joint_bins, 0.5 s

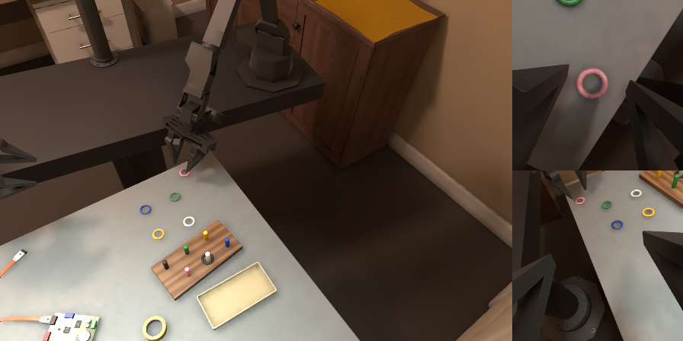R joints 19 -4 135 79 53 57, 327 -209 182, 8 86 -51, 100 -7 4, 66. L joints 55 20 115 8 23 166, 303 97 37, 16 -34 -93, -89 -46 1, 44. Camera 927 -6 761, -56 29 -77, 42 91 3

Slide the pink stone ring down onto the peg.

128 128 128 128 128 128 255 128 132 130 125 122 129 170
